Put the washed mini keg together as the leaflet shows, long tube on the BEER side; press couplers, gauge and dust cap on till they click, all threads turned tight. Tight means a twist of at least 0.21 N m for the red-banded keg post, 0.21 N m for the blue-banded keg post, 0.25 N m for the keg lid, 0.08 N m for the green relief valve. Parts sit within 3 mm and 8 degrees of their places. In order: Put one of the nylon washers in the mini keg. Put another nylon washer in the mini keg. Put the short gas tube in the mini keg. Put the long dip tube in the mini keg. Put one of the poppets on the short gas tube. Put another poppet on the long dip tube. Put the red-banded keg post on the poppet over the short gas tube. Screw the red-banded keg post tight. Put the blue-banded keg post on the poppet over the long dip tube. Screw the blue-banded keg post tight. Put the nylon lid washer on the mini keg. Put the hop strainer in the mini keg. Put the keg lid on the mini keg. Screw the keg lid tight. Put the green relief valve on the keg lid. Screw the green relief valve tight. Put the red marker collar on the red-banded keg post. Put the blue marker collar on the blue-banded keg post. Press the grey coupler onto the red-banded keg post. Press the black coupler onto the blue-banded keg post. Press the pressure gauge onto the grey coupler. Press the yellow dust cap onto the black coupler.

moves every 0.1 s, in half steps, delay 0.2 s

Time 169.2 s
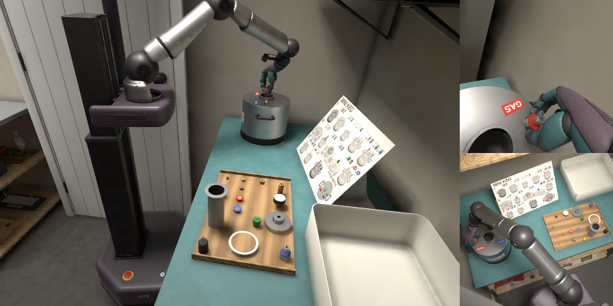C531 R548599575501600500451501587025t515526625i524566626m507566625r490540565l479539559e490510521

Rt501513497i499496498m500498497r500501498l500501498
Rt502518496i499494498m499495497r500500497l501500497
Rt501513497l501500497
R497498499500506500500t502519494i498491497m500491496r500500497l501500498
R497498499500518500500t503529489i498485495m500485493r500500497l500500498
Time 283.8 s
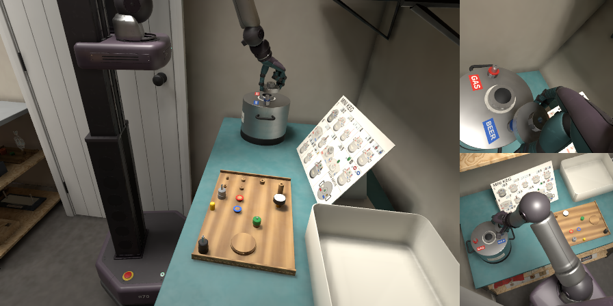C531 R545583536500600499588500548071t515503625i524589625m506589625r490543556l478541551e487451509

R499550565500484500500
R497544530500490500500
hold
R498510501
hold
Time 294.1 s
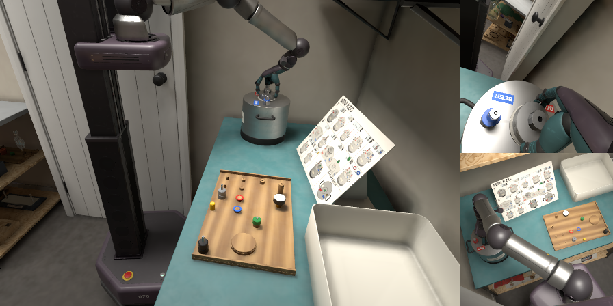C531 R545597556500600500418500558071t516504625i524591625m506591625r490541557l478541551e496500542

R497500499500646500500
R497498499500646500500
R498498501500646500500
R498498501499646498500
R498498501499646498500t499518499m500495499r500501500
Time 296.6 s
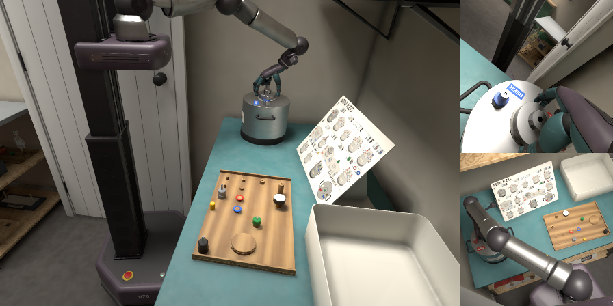C531 R545597556501600501400501498083t516498624i524596625m506596625r490541564l478540557e496506543

R497498499499410503500t499505500
R496498497498446501500t500504500i500495500m500495500
Rt500499500i500495500m500495500
R498498496t500504500i500498500m500498500r500500499
Rt500511501i500496501m500496500r500500497l500500498
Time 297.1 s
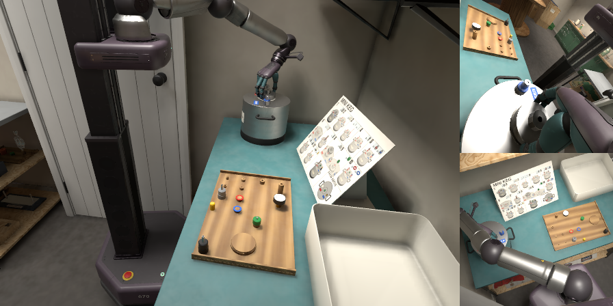C531 R545598556499600500424500435074t515503624i524591625m506591625r490540566l479539560e488509553

Rt501517500i499494500m500494499l501500497
Rr500500497
R498498496500506500500i499492500m501493499r500500497l501501497
R498498496500518500500r500500497
R498498496500542500500r500500497l500500498
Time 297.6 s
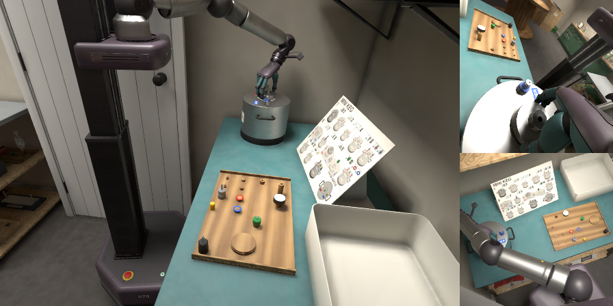C531 R545598556500600500425500433071t515504625i523591625m505590625r490540563l479539557e487509554

R498498496500578500500r500500497l500500498
R498498496502608499500
R496498497502628499500m500492500r500501498l500501498e547480437
R496498497502638499500
R497498499501642502500
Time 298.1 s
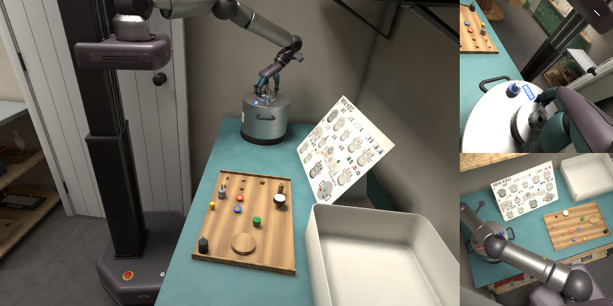C531 R545598556500600500405500470071t514504625i524591625m506591625r490540559l479540553e492510548

R497498499501642502500r500501498l500501498
R497498499503642501500
R497498499502642499500
R497498499502642499500r499502499
R497498499500640500500
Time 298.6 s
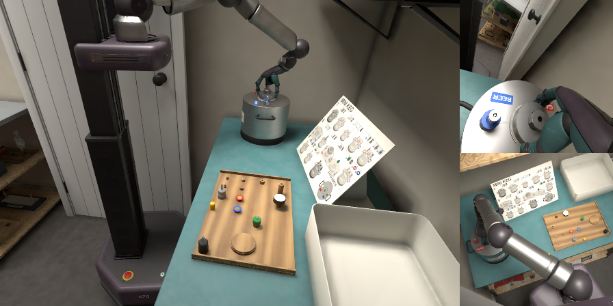C531 R545598556500600500421500561071t515504625i524590625m506590625r490541556l478541551e497499541

R497498499500640500500
R497498499500640500500
R497498499500640500500
R497498499499640498500
R497498499499640498500i500495500m500495499
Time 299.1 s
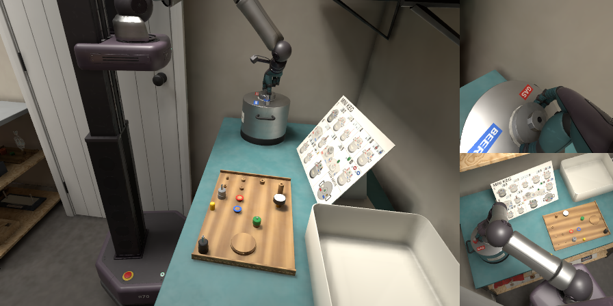C531 R545598556500600500506500600071t516503624i524589625m506589626r490543556l478542551e492482541

R496498497499622498500t500510500i500497500m500497499e447462542
R495498498500576500500t500502500i500499500m500499500
R496498497500516500500t501498500i500502500m500502500
R498498501499450498500t502496500i500504500m500503500e523510480
R499498498499402498500t501495500i500506500m500506500r500499501l500499501
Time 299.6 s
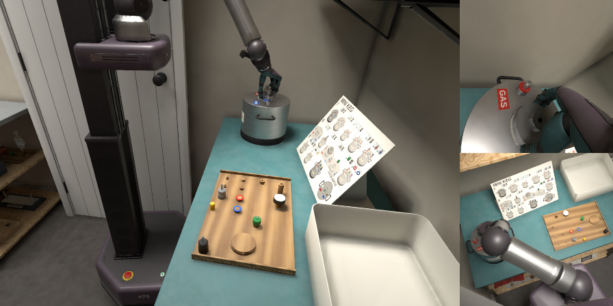C531 R545598556500600500576500565073t514502624i524590625m506590625r490543556l478542551e483471546

R499498498500376500500r500499502e550544466
R497498495500366500500r500498506l501498505
R495500494499362503500t500501500r500499504l501499504
R495500494498360501500
R496500493499360503500r500498503l501499503
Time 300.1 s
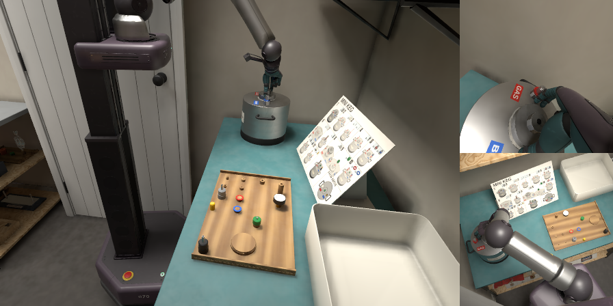C531 R546598557501600500519500598085t515497624i524596625m506596625r490541560l478540554e489476541

R497498495501360502500r500498503
R498498492501360502500r500499503l501499503
R497498495500360500500r500500502l500500502
R497498495498362501500
R496498497498362501500r500501501
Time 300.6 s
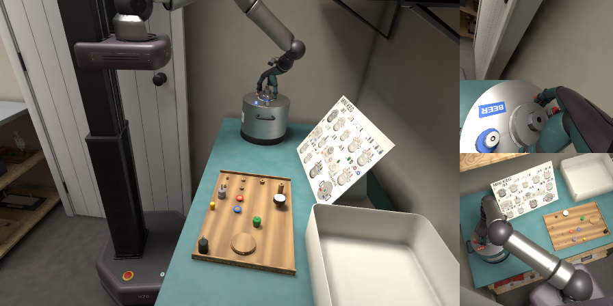C531 R545598556501600501431500572083t515498624i524596625m506596625r490539564l479538558e496491539

R496498497498362501500r500501501
R497498499498362501500r500501501
R497498499498364501500
R497498499498374501500t500506500i500495500m500495500
R497498499499400503500
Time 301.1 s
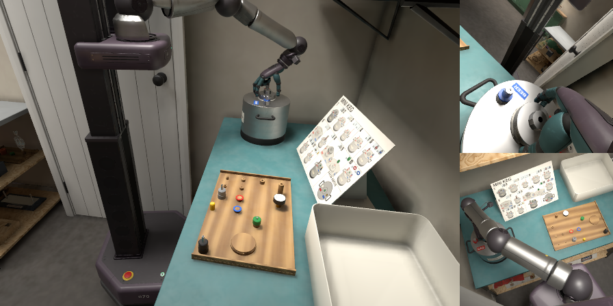C531 R545598556500600501401500485083t515498624i524596625m506596625r490540566l479539559e496507543

R497498499500432500500t499506500i500495500m500495500
R498498496500462500500t499501500i500495500m500495500
Ri500499500m500499500
Rt500507501i500497501m500498500
Rt501514501i499495501m500496500r500500497l500501498
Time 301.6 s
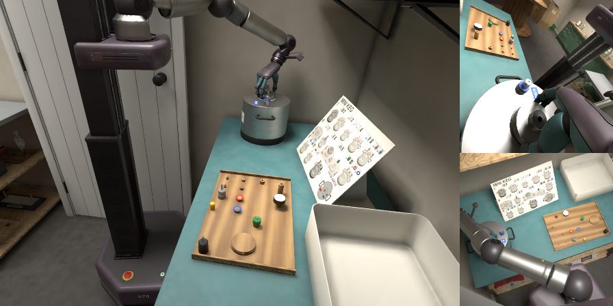C531 R545598556499600500425500434074t515502624i524591625m506591625r490540566l479539559e488509553

Rt501518500i499492500m500493499l501500497
Rr500500497l501501497
R496498497500512500500r500500497l501501498
R496498497500526500500l501501498
R498498496500562500500r500500497l500500498
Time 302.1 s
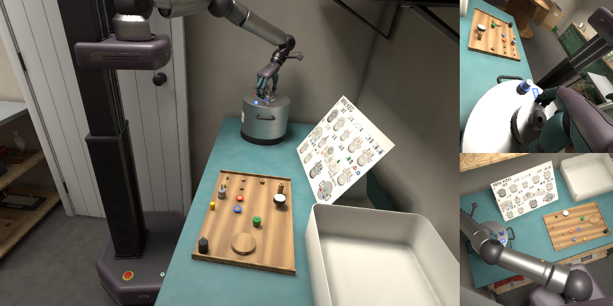C531 R545598556500600500425500433071t515504625i524591625m505590625r490540563l479539556e488509554

R498498496500598500500
R498498496500626500500t501515500r500501497l500500498
R496498497501640502500
R496498497501646502500
R497498499503648501500t503515500r500501498l500501498
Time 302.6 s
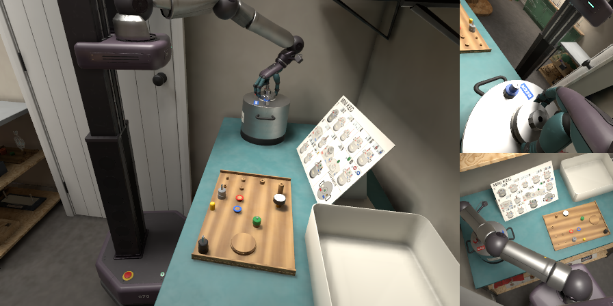C531 R545598556501600500402500481071t514505625i524591625m506591625r490541559l479540553e494510546

R497498499502648499500
R497498499502648499500
R497498499500648500500t501515500r499501499l500501499
R497498499501648502500
R497498499501648502500
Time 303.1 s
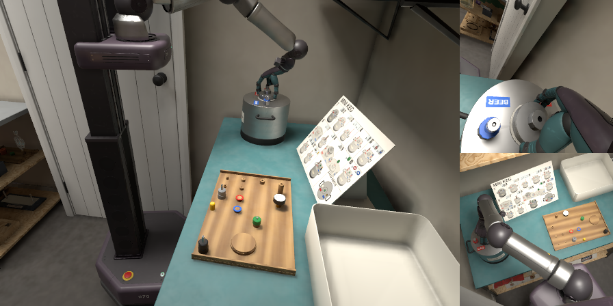C531 R545598556501600500431500573071t517504625i524591625m506590625r490542556l478541551e496496541

R497498499502646499500t499516499m500494500r500501500
R497498499501646497500
R498498501501646497500
R497498499500646500500
R497498499500642500500t500515500i499496500m500497500e432462553
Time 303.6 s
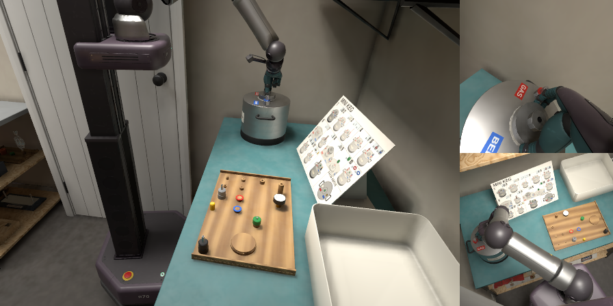C531 R545598556500600500526500597071t516503624i524589625m506589625r490543556l478542551e490479542

R496498497500604500500t500506500i500499500m500499500
R495498498499552498500t501500500i500501500m500501500
R497498499499482498500t502497500i500503500m500502500
R500498500499422498500t502495500i500504500m500504500e542510459
R500498500500382500500t501494500i500506500m500506500r500498503l500499503
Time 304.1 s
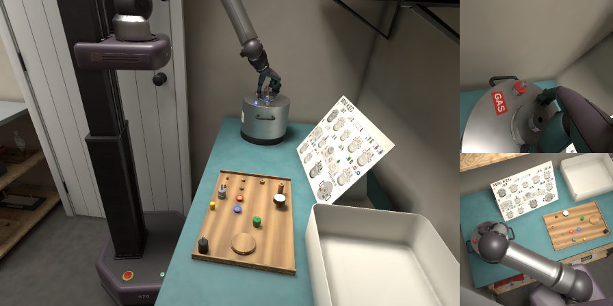C531 R545598556500600500584500554074t515502624i524591625m506591625r490543556l478542551e480471549

R498498496500362500500t499497500i500504500m501505500r500497504
R496498495500356500500t499500500m501502500r500498507l501498506e556558464
R495500494500354500500l501499503
R495500494499352503500r500500504
R496500491499352503500r500500502l500500502
